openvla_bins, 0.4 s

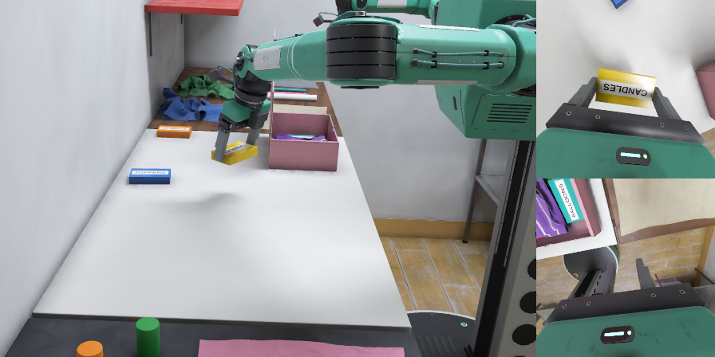R 228 -317 1808, -5 93 38, 2 -38 93, 36. L -73 -64 1345, -26 81 52, 62 -27 73, 94. Base. Camera 570, 4 -93 -38

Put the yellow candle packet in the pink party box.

128 128 128 128 128 128 84 182 126 121 125 176 147 210 128 128 128
